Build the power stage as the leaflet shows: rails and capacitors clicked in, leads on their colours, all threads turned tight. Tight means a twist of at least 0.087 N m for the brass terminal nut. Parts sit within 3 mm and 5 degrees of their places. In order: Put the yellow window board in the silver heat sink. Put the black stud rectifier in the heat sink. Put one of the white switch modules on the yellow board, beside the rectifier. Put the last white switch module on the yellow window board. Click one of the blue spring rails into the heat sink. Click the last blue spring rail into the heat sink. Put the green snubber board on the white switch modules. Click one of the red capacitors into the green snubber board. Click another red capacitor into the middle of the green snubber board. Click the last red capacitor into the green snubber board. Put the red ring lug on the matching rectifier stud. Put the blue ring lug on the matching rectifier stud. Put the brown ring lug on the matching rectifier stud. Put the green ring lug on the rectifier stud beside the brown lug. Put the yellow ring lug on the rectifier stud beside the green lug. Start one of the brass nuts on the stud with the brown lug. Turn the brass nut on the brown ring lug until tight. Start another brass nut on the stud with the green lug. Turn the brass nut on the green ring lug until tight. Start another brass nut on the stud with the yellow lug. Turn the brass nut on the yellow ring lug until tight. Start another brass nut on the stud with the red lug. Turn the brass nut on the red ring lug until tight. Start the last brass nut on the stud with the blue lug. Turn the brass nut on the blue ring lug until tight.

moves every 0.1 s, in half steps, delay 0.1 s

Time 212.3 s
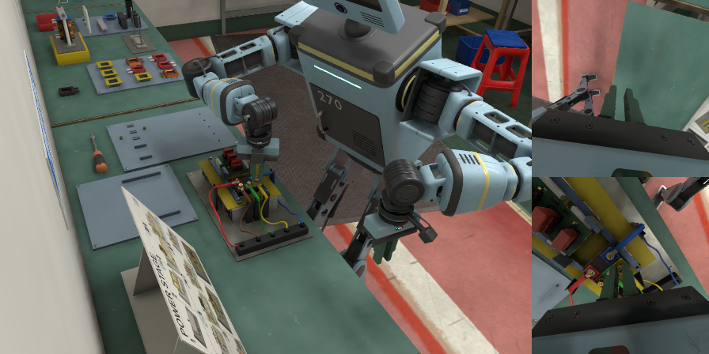C537 R500703512499600499597501474009e456657575 L571693429500600500409500459015e648634436

R500506500500622500500
R500506500498618501500
R500506500500618500500
R500506500500620500500
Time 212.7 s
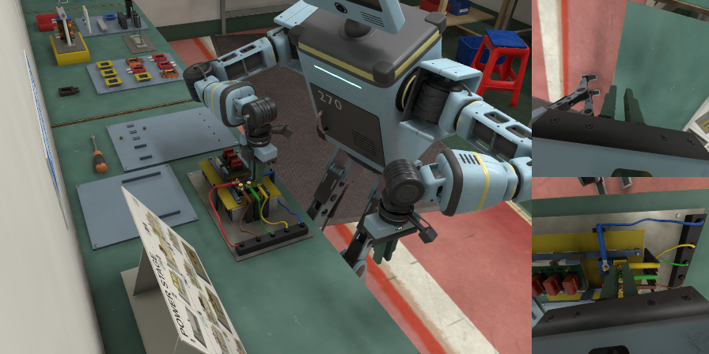C537 R500703512499600499540500408009e458662575 L571693429500600500409500459015e648634436

R500506500500620500500
R500506500500618500500
R500506500500620500500
R500504500497622499500e510524503
